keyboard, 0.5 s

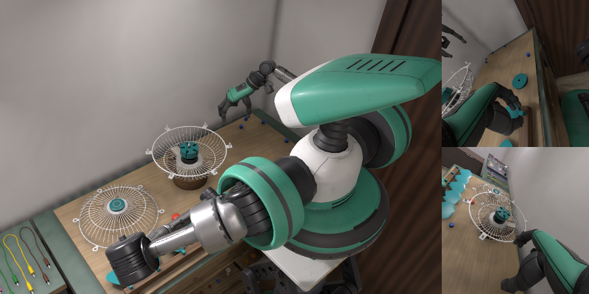R 91 926 1214, -1 100 -1, -99 -1 -17, 78, tips 15 0 124, 23 93 125, 6 93 125, -10 40 65, -22 39 59. L 68 1085 855, 1 100 0, -39 0 -92, 18, tips 15 -30 124, 23 -63 126, 6 -64 125, -10 -40 66, -22 -39 60. Base. Camera 1159, 2 67 75, 100 -4 0

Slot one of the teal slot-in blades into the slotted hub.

L> f11 x1
